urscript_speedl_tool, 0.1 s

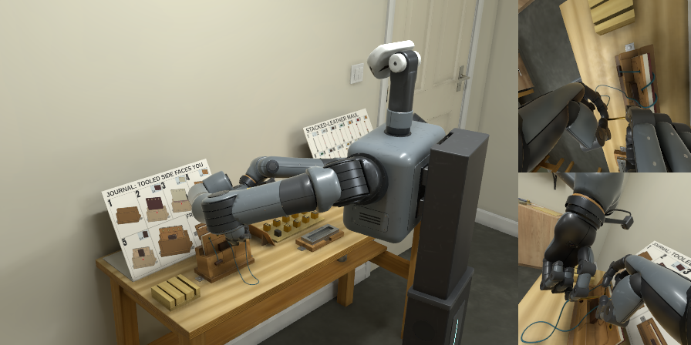R -94 899 1684, -11 92 -38, -90 -25 -35, 6, tips 17 30 108, 25 61 109, 6 43 75, -13 40 66. L -44 913 1654, 44 58 69, -1 -76 65, 0, tips 17 -39 107, 24 -51 108, 6 -44 66, -13 -42 60. Base. Camera 1058, 0 39 92, 100 -1 0

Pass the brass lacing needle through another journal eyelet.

speedl(in_tool([-0.102, 0.024, -0.011, 0.01, 0.00, -0.21]), a=5) # right
rq_move(241) # right
set_thumb([0.000, 0.000, 0.000]) # right
set_index([0.000, 0.000, 0.000]) # right
set_middle([0.000, 0.000, 0.000]) # right
set_ring([0.000, 0.000, 0.000]) # right
speedl(in_tool([0.012, -0.009, -0.002, 0.07, -0.22, -0.03]), a=5) # left
rq_move(255) # left
set_thumb([0.000, 0.000, 0.000]) # left
set_index([0.000, 0.000, 0.000]) # left
set_middle([0.000, 0.000, 0.000]) # left
set_ring([0.000, 0.000, 0.000]) # left
set_base([0.000, 0.000, 0.00])
